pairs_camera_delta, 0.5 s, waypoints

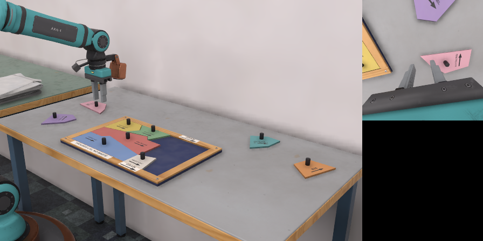R -317 -89 1693, 1 94 35, -73 -23 64, 38. Camera 586, 0 -93 -36

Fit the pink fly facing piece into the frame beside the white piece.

position x=-31 y=-11 z=+69 rotation rx=+0.4 ry=+3.1 rz=+1.8
